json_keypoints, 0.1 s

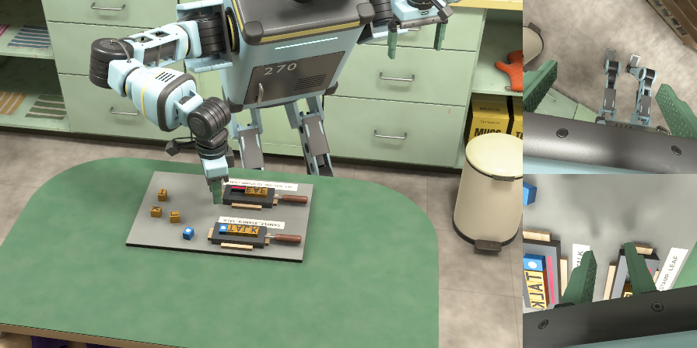R 533 -343 61, -1 1 -100, -100 6 1, 32. L 384 198 246, 0 0 -100, 0 -100 0, 110. Camera 1794 -603 1181, -74 22 -64, 29 96 -2
{"right": {"points": [534.9, -344.7, 180.6, 559.4, -344.6, 60.3, 507.5, -341.4, 61.0]}, "left": {"points": [384.3, 198.4, 366.2, 384.4, 133.3, 246.3, 384.2, 263.3, 246.1]}}

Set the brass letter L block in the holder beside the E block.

{"right": {"points": [541.0, -393.2, 180.6, 565.4, -389.8, 60.3, 513.7, -395.6, 60.9]}, "left": {"points": [384.2, 198.6, 366.3, 384.3, 133.5, 246.4, 384.1, 263.5, 246.3]}}
